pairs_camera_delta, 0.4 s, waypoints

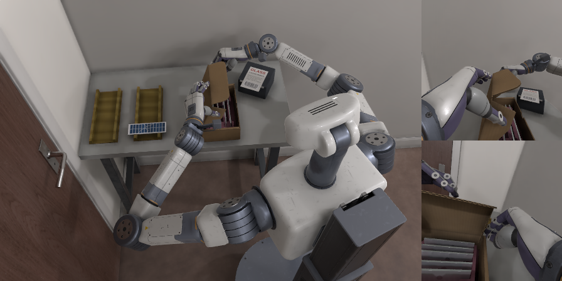R 24 -250 1509, -50 72 48, -86 -44 -24, 0, tips 16 45 123, 24 53 126, 6 50 125, -11 43 55, -22 42 50. L 2 -143 1384, 49 -23 84, 36 93 4, 96, tips 15 10 124, 22 -104 125, 4 -105 125, -13 -105 122, -28 -104 103. Base. Camera 2049, -4 -56 -83

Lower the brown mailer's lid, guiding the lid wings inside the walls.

R: position x=+4 y=-2 z=+6 rotation rx=-0.2 ry=-0.6 rz=-0.1 thumb thumb_x=+0 thumb_y=+1 thumb_z=-1 index index_x=+0 index_y=-2 index_z=+0 middle middle_x=+0 middle_y=+0 middle_z=+0 ring ring_x=+0 ring_y=-2 ring_z=+4 little little_x=+1 little_y=-2 little_z=+4 | L: position x=+9 y=+2 z=+4 rotation rx=-1.9 ry=-1.5 rz=+2.3 grip=-1 thumb thumb_x=+0 thumb_y=-4 thumb_z=+1 index index_x=+0 index_y=+0 index_z=+0 middle middle_x=+0 middle_y=-1 middle_z=+0 little little_x=+0 little_y=+0 little_z=+0 | base forward=+0 left=+0 turn_left=+0.0
